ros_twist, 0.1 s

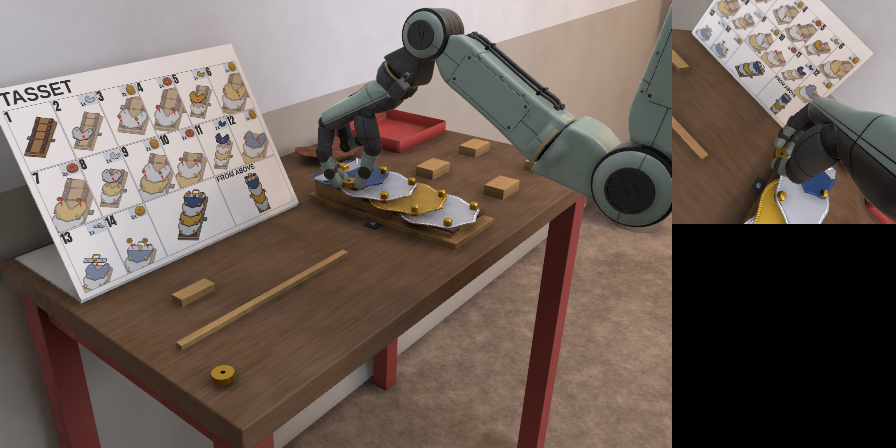R 553 128 884, 0 0 -100, 92 39 0, 16, tips 20 37 148, 31 72 150, 8 73 150, -13 52 67. Base. Camera -190 783 1277, 69 -58 -43, -65 -76 -1

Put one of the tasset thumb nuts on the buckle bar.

twist: {linear: {x: 0.166, y: -0.175, z: 0.045}, angular: {x: -0.01, y: -0.01, z: 0.60}}
gripper: {position: 0.001}
thumb: {thumb_x: 0.000, thumb_y: 0.000, thumb_z: 0.000}
index: {index_x: 0.000, index_y: 0.000, index_z: 0.000}
middle: {middle_x: 0.000, middle_y: 0.000, middle_z: 0.000}
ring: {ring_x: 0.000, ring_y: 0.000, ring_z: 0.000}
cmd_vel: {linear: {x: 0.000, y: 0.000}, angular: {z: 0.00}}
